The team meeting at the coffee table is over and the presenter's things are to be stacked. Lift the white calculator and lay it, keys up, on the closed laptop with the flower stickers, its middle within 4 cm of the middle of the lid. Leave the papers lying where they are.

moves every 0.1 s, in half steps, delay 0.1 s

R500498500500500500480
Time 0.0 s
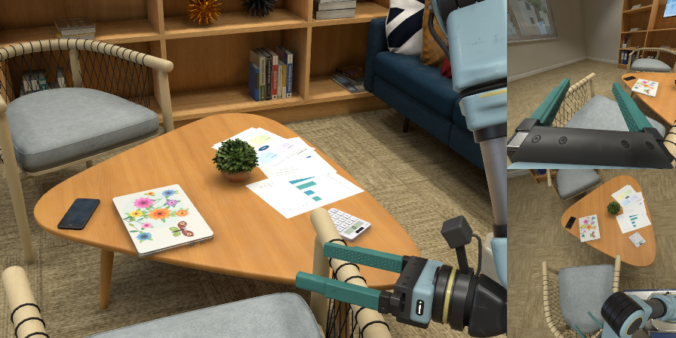C528 R518609396411508545546516587080e565532421

R494496506498500498500
R486494516496500494500e522480520
R473492529494502488500e549464533
R461488541492502482500e563456549
R449484557491502476500e573454564
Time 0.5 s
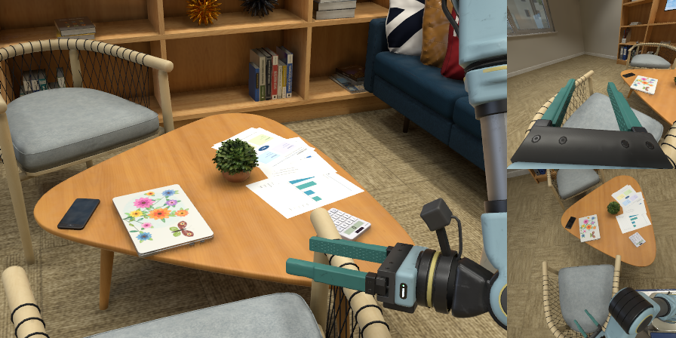C528 R512607402413517546548516586060e574525428

R442484569489504472500e581456566
R442486579489504474500
R444486585489502476500
R450488587490502478500
R454490591490502480500
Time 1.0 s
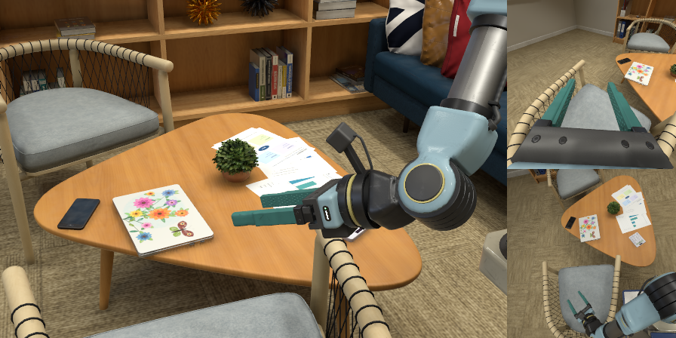C528 R496603424421542546554512583060e594516442

R458492593490502482500
R464494597492502484500
R472494597494500486500
R476496601494500488500
R482498604494502490500
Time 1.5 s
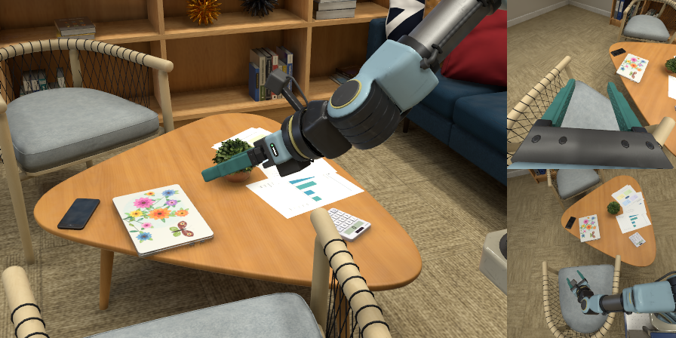C528 R486602451429556543557509582060e603515445

R488500604496502490500
R494498604498502492500
R500498604498502492500
R506500604496502494500
R512500604498502494500
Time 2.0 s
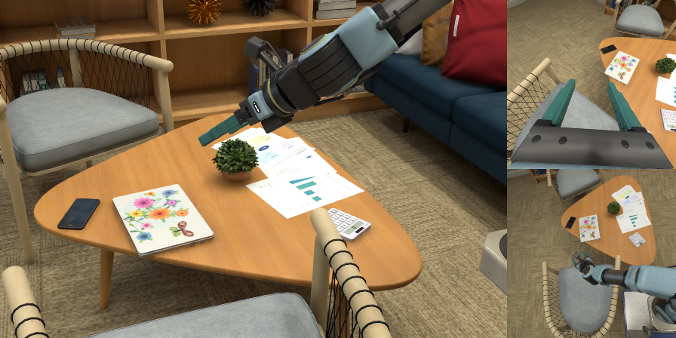C528 R485602480435563542559507581060e603515449

R518500604498502494500
R524500603498502496500
R532502601500502496500
R538504599500502496500
R542508597498502496500
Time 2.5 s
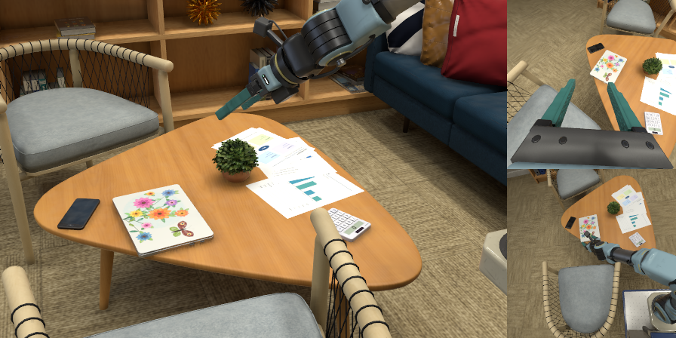C528 R492602509438566543561505579060e604515454

R548512595
R552516591500500498500
R554524587500500496500
R556532583500502496500
R556538579
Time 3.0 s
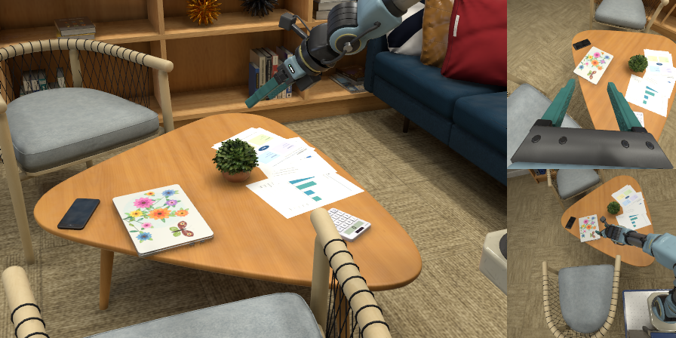C528 R506608534441568543562504578060e607516465

R558548573
R558556569502502498500
R557564563
R553566557
R555574555500502498500e475522547
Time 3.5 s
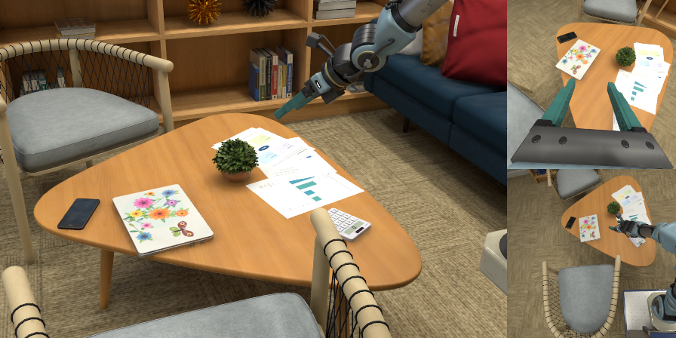C528 R522625553442568544563503578060e606520478

R551576549
R549580547
R547584547
R543584541502502498500
R543586539
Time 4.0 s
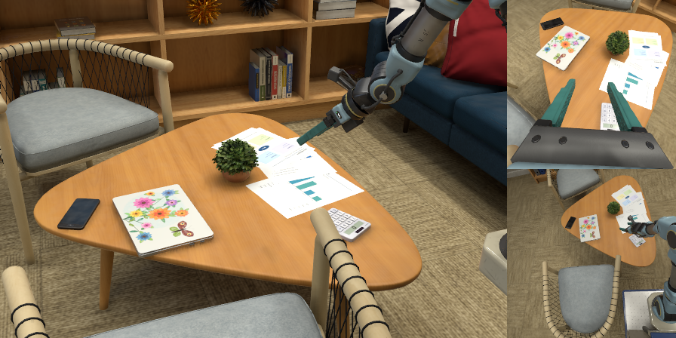C528 R535648566443569545563502577060e598530495

R541588537
R539588535
R539590533500502500500e492564572
R539592533e494570572
R535592531e492572568
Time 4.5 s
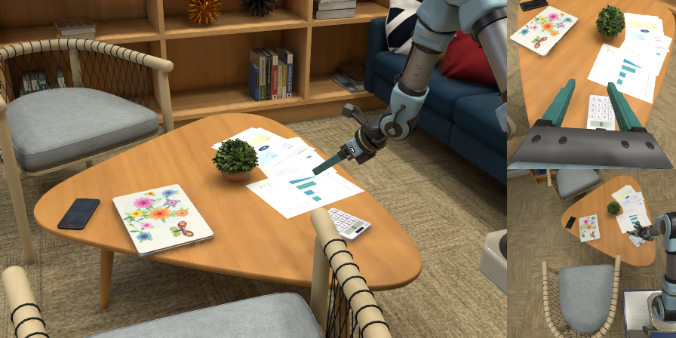C528 R546674576444569546564501577060e594547515

R533592529e493574562
R530582523502502500500e497570552
R526566519
R520548516
R512532508
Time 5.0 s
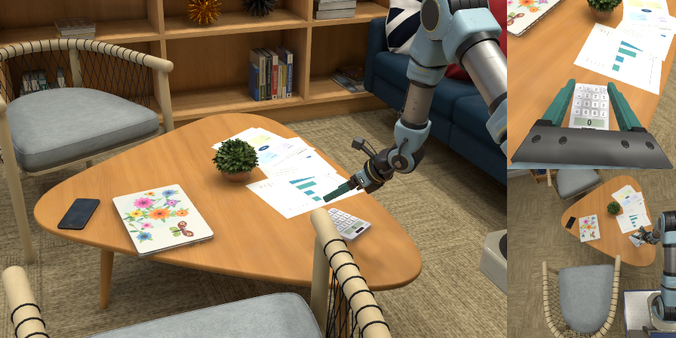C528 R553695582444568547565500576060e594564528

R506518504
hold
hold
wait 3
R500496500
hold
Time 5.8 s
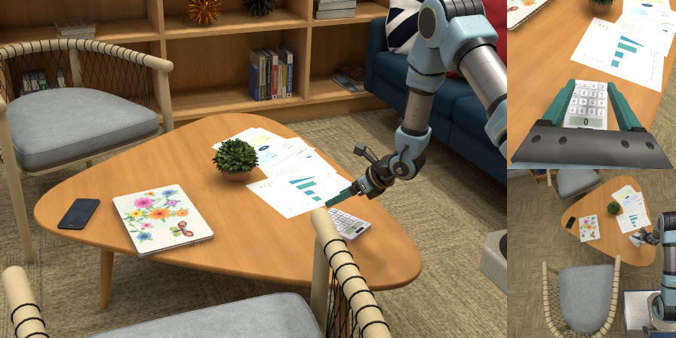C528 R554697583444568547565500576060e594566529

hold
hold
R494502502
R488508508
R482516514
R478522516
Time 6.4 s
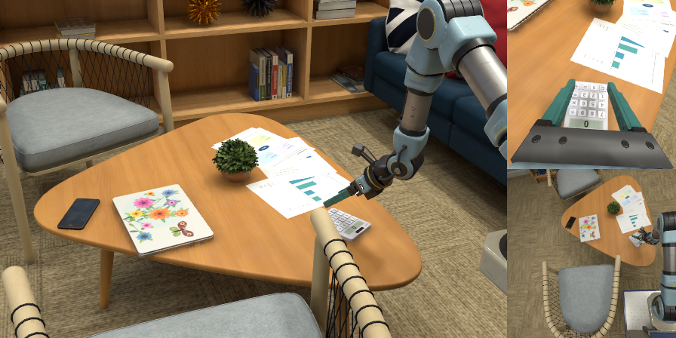C528 R552698584444568547565500576060e592569530

R472528519502502500500
R467536523
R472538521502502502500
R480536516
R488530508
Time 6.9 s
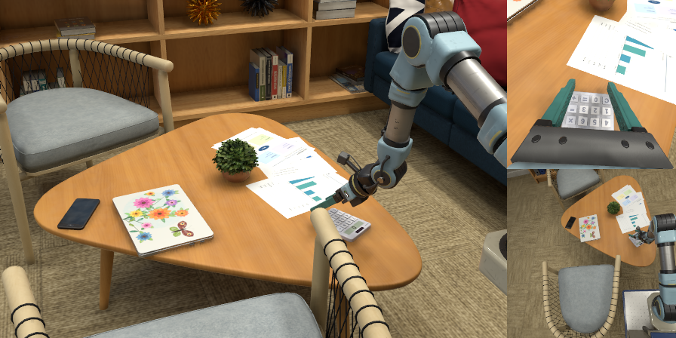C528 R544708590444567549566500575060e587580533

R496522500
R506512492500498500500
R514502482500494498500
R523498472500486498500
R529500463498478498500
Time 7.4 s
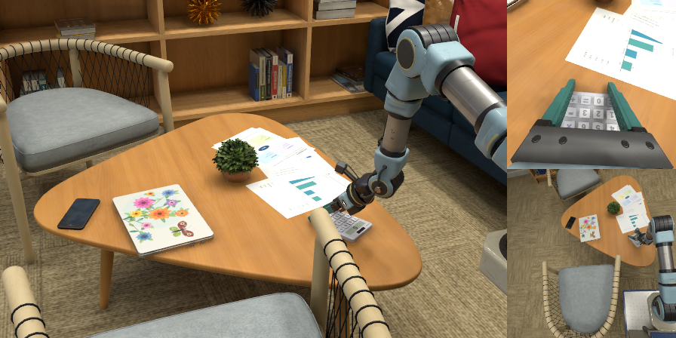C528 R545712588443568547563500578060e588582535

R537500457498474498500
R539500455498470498500
R545500455498468498500
R547500459498468498500
R547500463498468496500
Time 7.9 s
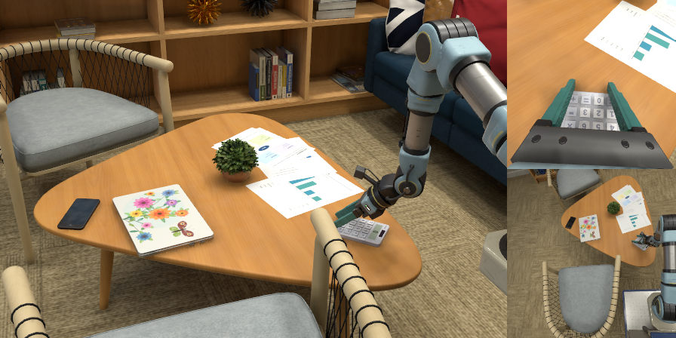C528 R556712576434569529540500591060e599580537

R547500467498470496500
R545500473500478498500
R542498481500484498500
R538498487
R536500491
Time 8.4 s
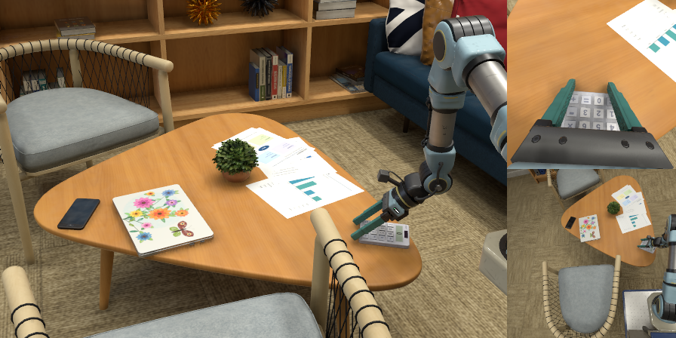C528 R568712569431571514520499598060e606580538

R528500493
R518498496
R510484498
R512468498
R522456494
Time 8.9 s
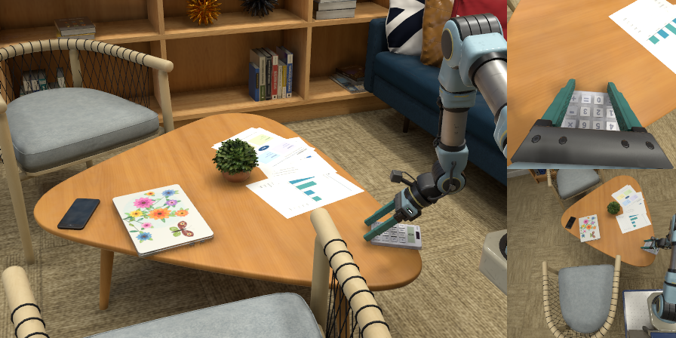C528 R574710568431571514520500598060e609576537

R532452493
R538458493498500498500
R540468493
R532480493500498500500
R522488494
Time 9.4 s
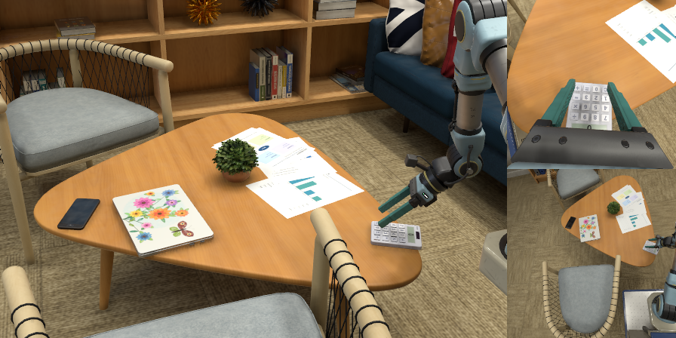C528 R583700566432572514520500598060e614567533

R510494498
hold
hold
hold
R504498500496502502472
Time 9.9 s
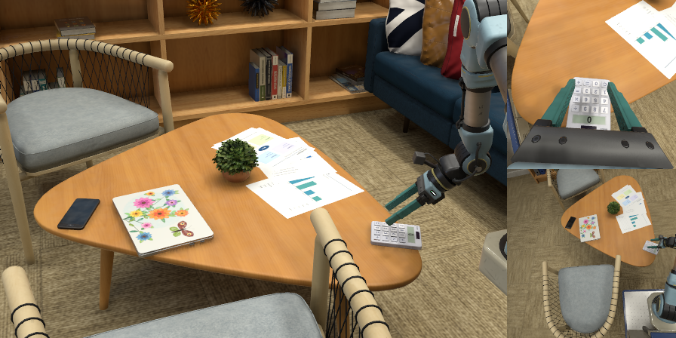C528 R585699566432572514519500598060e615567533

R510496500494506506500
R518496502490508512500
R524498505486510516500
R530498507480512518500
R534498509476514519500
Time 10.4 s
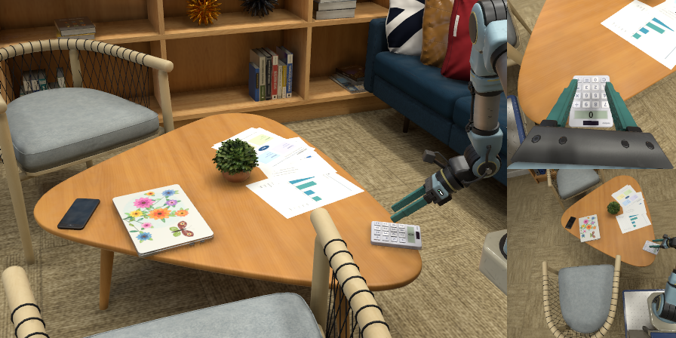C528 R590698567425565511526515595042e622571535

R536500507474512521500
R536502507474512521500e530546517
R536504507474512521500e516552518
R534506507472510521500e518556518
R532508505470508519500e514562518
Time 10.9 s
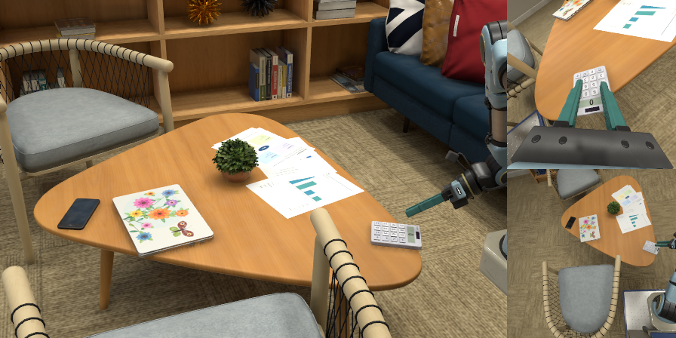C528 R600699569414551504530545584032e629584540

R532510505470508519500e514560514
R528514505470506517500e516564512
R528514505470506517500e510568512
R526516505470504517500e514568508
R526516505468504515500e524566505
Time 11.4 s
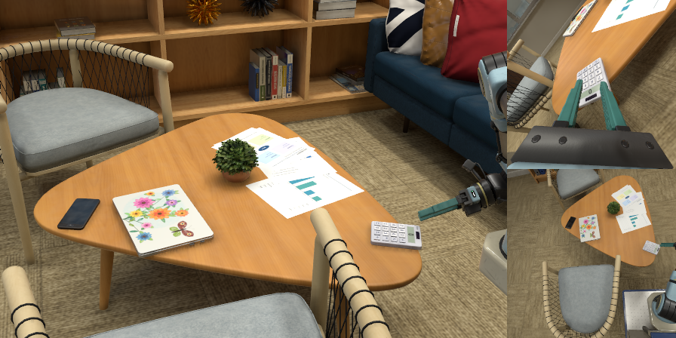C528 R608703570407536495525572564032e633602544

R524516505466504515500e530566501
R520516502468502515500e532566499
R518518500468500513500
R516518502466498513500
R512516502466498511500
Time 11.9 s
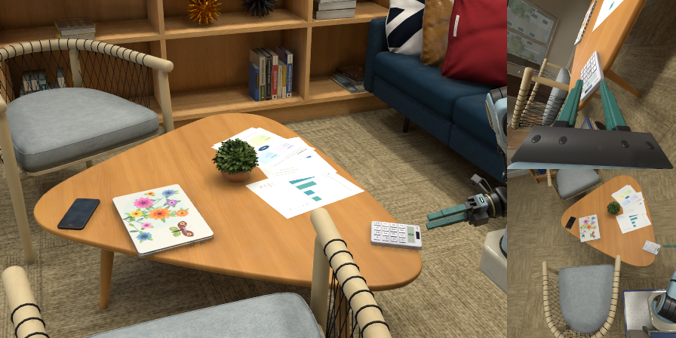C528 R614708571403520486514592537032e641621543

R508514500466498511500
R502512498470498509500
R496512496472496507500
R488510496476496507500
R482508494480498506500
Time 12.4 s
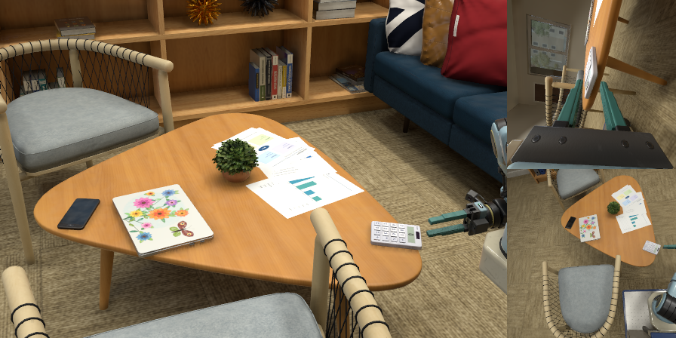C528 R614712570403507479505599509032e644636540

R474506493486498504500
R464504491492498504500
R464502491496500502500
R468500493498500500500
R476498493
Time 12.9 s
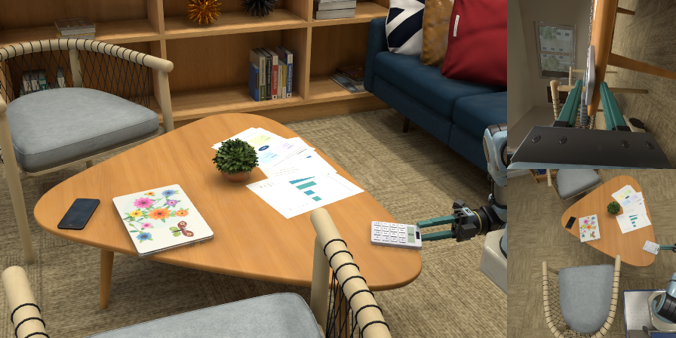C528 R605713568403503477503600501032e640637540

R482498496
R490498498
hold
hold
R500498500500500500468
hold
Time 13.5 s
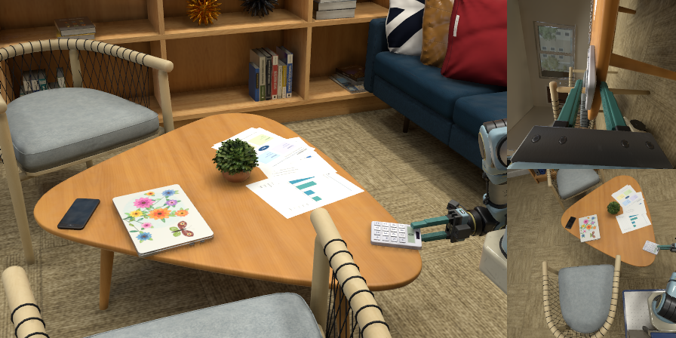C528 R603713567403503477503600501032e638636541

hold
hold
hold
hold
R500500500
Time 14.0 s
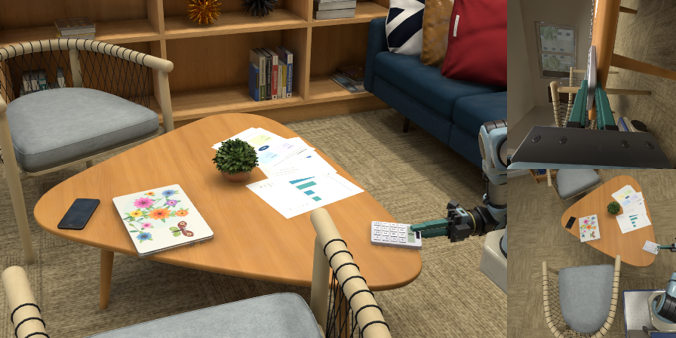C528 R603713567403501477501600500012e638636541

R498490500
R496474498
R486456498500502498500
R470446499500502498500e470436515
R446446501502502498500e452434515
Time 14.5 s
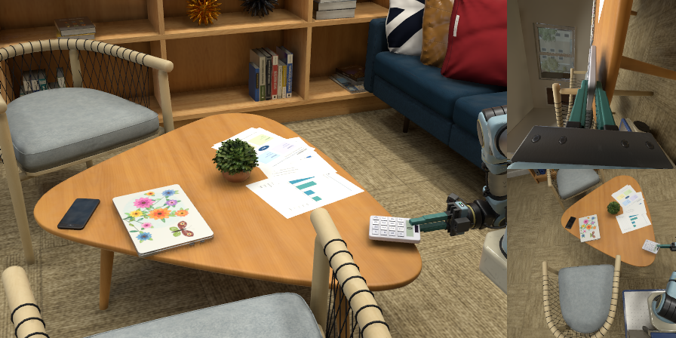C528 R599705567402504479504600501012e634625543

R428452502502504498500
R414462506500506500500
R406472508500508500500
R402478510500508498500e474460501
R400482512500508498500
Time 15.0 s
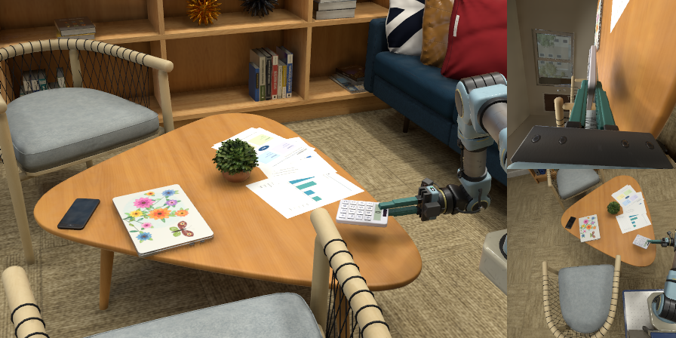C528 R575696569401506485506600501012e622610545

R400486512500508498500
R400490510498506500500
R402492512498506500500
R402492512500508498500
R400492512500508498500e442488493
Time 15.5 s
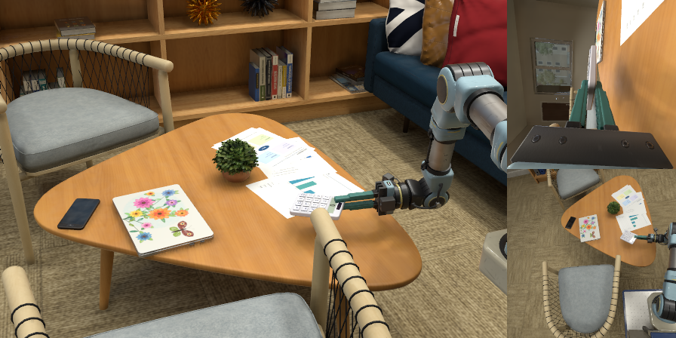C528 R547693572401508492508600500012e609605544

R400492512500508498500
R398494512498508498500
R402494512498508496500
R402496510498508496500
R400496510498508498500e444500485
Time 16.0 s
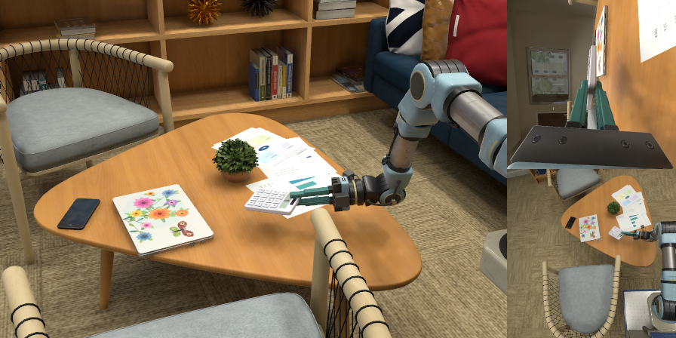C528 R519692576401511499511599498012e595603541

R400496510498508498500
R400496510498506496500
R400496512498508496500
R402498512498508496500
R402498510498506496500e446516479
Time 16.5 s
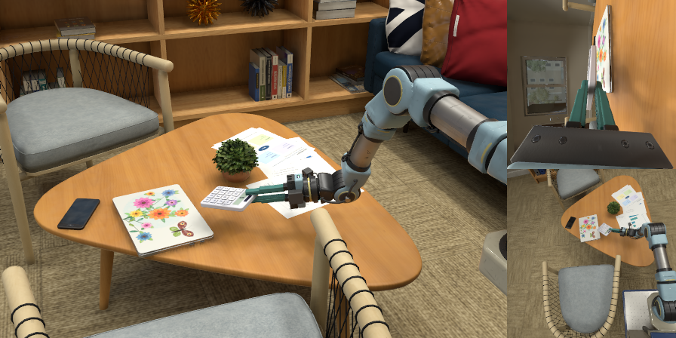C528 R491692579401515505515599495012e580606537

R400498510498508496500e445516475
R400498510496508496500e449522475
R402500510496506496500e447532473
R406498510496506496500
R410500510496508496500
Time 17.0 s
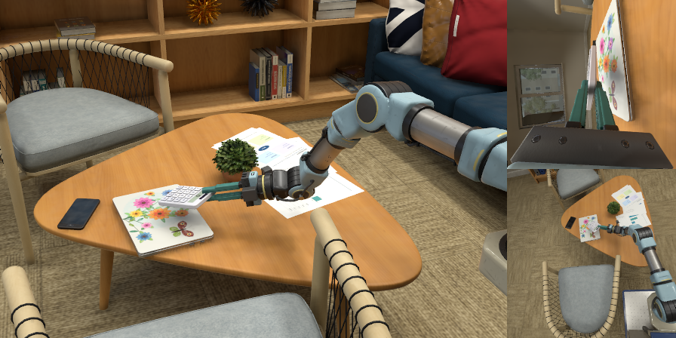C528 R463693581403520510519598490012e565613529

R422498510498506496500
R438500507498504496500
R458500505498504498500
R472498503
R486498502
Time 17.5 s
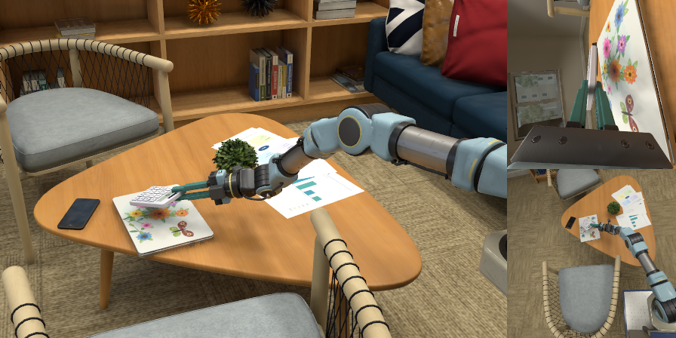C528 R447693583404523513522597487012e557622524

hold
hold
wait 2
R502496502
R504496502
hold
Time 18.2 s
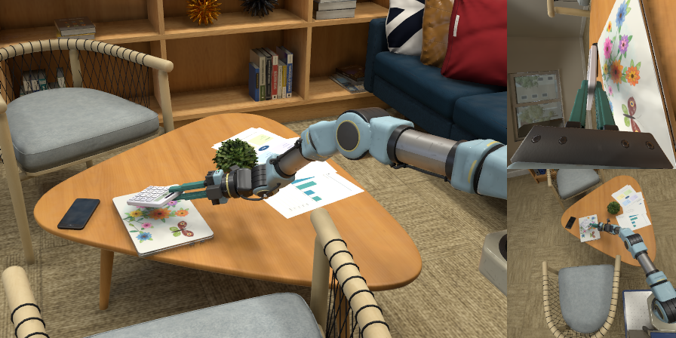C528 R447693583404523513521597487012e557622524

hold
R500496498500500500500
hold
R500502500498500498500
R504512500496502496500
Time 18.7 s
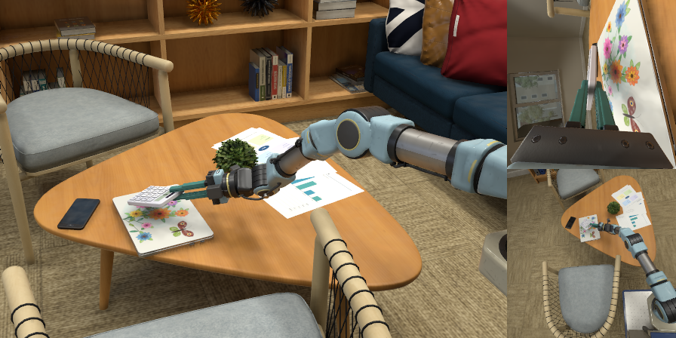C528 R447694583404524513523596486012e557622524

R506522500496502494500
R506528500494502494500
R504528500494502494500
R502518500
R500508500
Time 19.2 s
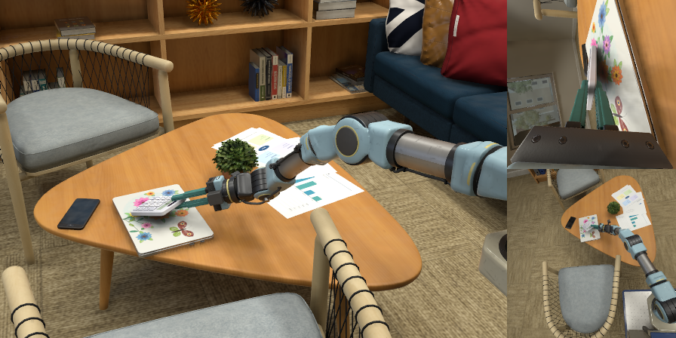C528 R448701583406530514527594482012e557626523

hold
hold
hold
R502502498502498494520
R502504498504498488500
R502508498506498482500
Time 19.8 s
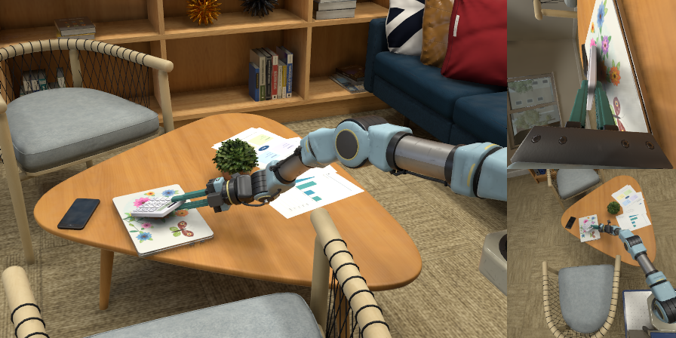C528 R448701583406530513528595484012e557626523

R502514496508496478500
R504518494509494470500
R504518494507494462500
R504502498505496464500
R508500498501498468500
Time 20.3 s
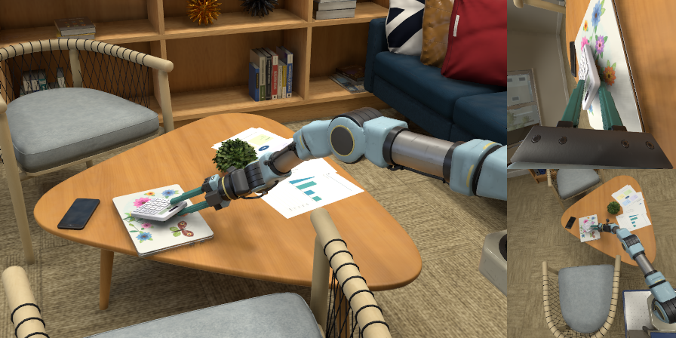C528 R448704582414550512549587492032e551620519

R510500498497500472500
R512498498496502478500
R518496498498502486500
R524498495498500492500
R528492495e498466498
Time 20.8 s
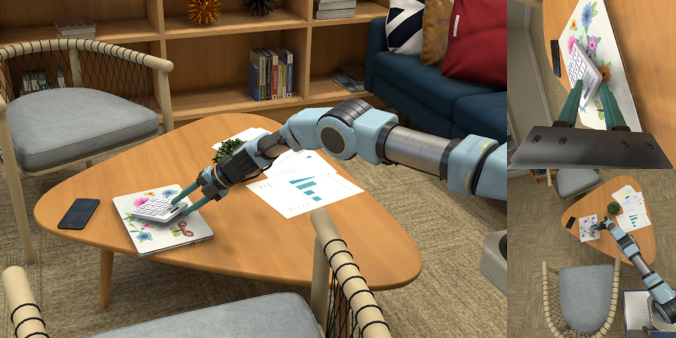C528 R452705582426566511566575490032e547614515

R532480495e504450500
R540466493
R548452493
R550438491
R548434491500498498500
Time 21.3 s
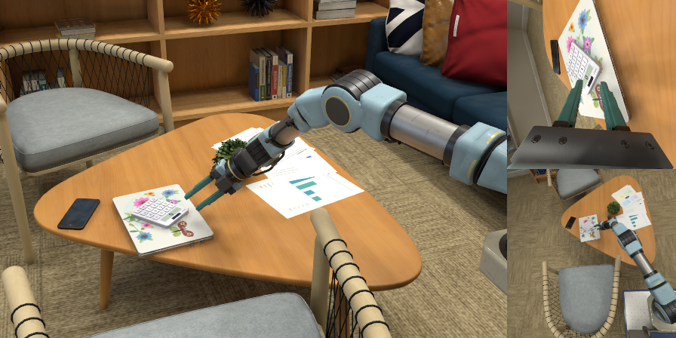C528 R463696580426567511566575490032e551594516

R542440491
R532452493
R522464496
R514476498
R508488498
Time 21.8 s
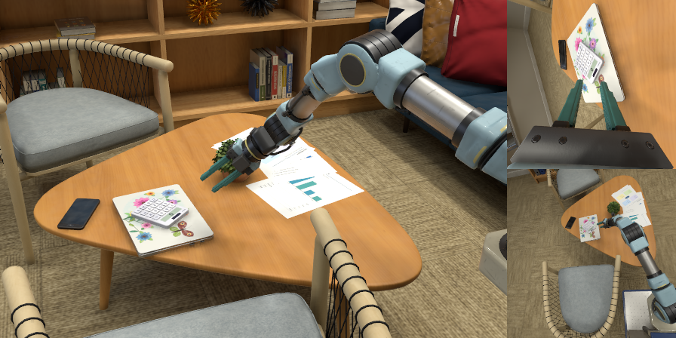C528 R472683579427567510567574491032e556580515

hold
hold
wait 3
R498498498
hold
hold
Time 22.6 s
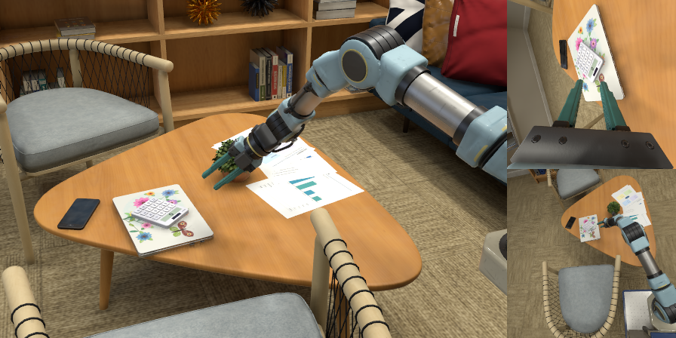C528 R472682579427567510567574491032e556580515

hold
hold
hold
hold
hold
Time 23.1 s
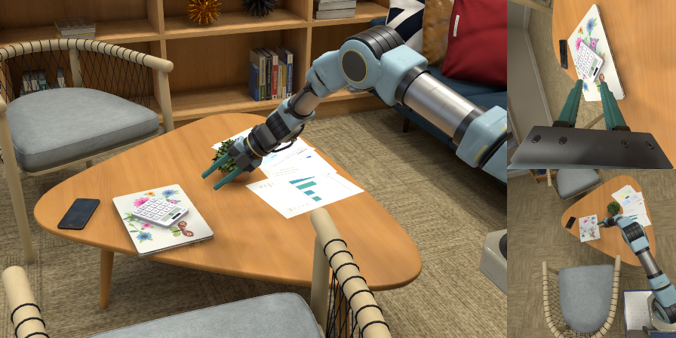C528 R472682579427567510567574491032e556580515

hold
hold
hold
hold
hold
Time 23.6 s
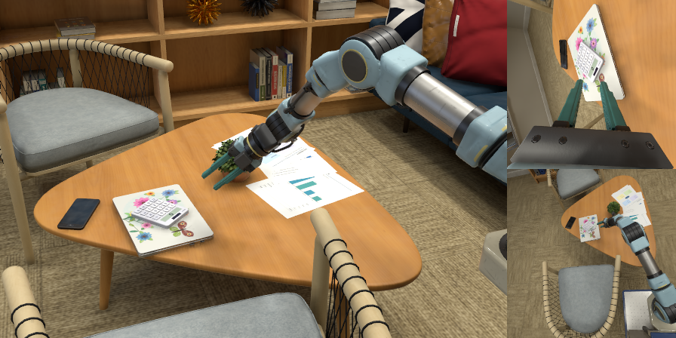C528 R472682579427567510567574491032e556580515

done
